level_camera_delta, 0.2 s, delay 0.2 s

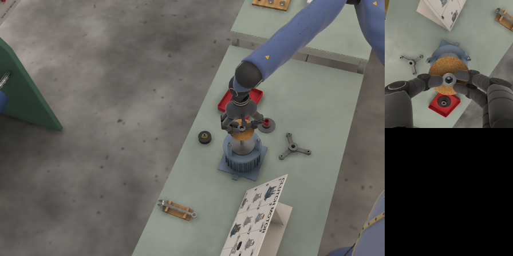R 36 1454 920, 1 100 0, -100 1 -2, 20, tips 0 -23 159, 15 20 161, -15 20 161. Base. Camera 1700, -9 84 54, 99 11 0

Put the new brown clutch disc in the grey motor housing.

R500519500500500500485t500517491i500485492m500484492 B500500500
